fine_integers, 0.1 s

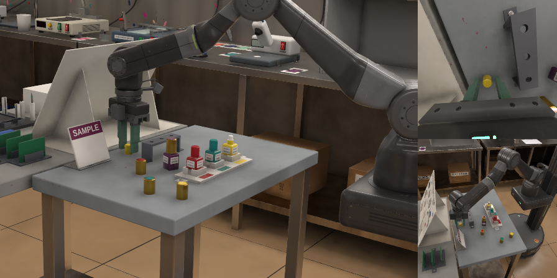R 723 192 821, 0 0 -100, -97 23 0, 36. Base. Camera -338 1556 1330, 50 -82 -27, -85 -52 4
72302,19210,82084,19474,-24600,13,3595,0,0,0

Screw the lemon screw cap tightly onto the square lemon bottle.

72338,19161,82101,19475,-24614,18,1395,1,1,0
